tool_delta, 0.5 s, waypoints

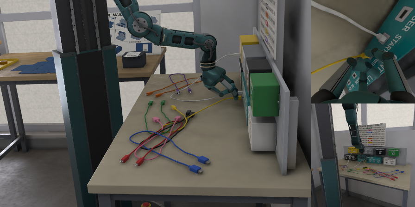R 268 513 1477, 65 75 -9, 74 -66 -11, 21, tips 0 29 105, 12 7 150, -11 7 150. Base. Camera 554, -2 33 94, 100 7 0

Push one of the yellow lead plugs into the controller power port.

R500509508500500500485t500500500i483491489m517490489 B500500500
